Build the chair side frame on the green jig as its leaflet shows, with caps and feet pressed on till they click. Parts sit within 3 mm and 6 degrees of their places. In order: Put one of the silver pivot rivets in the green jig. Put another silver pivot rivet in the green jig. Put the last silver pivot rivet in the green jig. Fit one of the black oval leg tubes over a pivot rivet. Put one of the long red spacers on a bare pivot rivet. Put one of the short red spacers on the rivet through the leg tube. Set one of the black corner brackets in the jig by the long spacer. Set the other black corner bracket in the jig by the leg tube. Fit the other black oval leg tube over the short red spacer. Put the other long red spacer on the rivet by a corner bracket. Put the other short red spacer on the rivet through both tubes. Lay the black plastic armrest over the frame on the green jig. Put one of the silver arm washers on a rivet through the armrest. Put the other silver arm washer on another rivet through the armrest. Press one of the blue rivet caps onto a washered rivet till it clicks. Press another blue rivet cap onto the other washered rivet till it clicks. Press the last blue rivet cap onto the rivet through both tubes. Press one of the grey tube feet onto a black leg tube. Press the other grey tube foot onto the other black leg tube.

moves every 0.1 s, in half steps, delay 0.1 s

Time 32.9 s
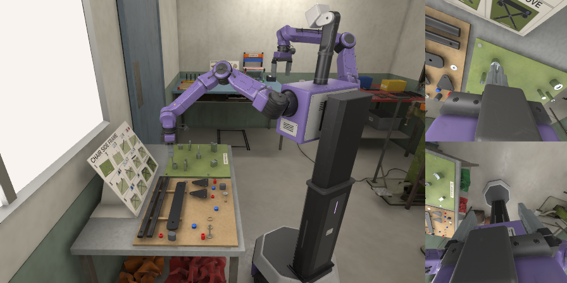C525 R597564614500600500589500546094e681520618 L447656541500600500484500599004e513551557

L513504504
L510506502
L508510501
L504512499
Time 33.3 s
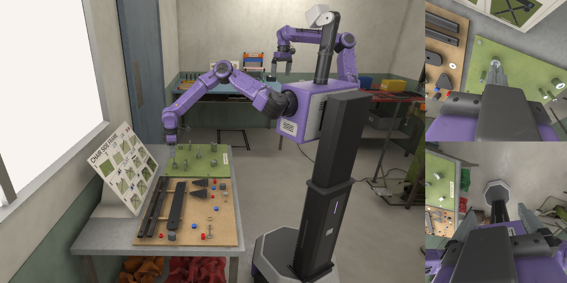C525 R597564615500600500589500546094e681520618 L449657542500600500484500599004e514551558

L502514500
L500512500
L500510500
L500508500
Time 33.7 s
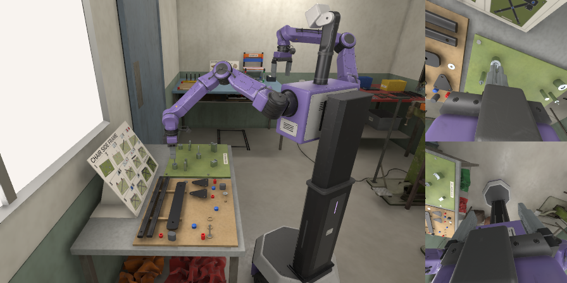C525 R597564614500600500589500546094e681520618 L449659542500600500484500599004e514552557

L502508500
hold
hold
hold
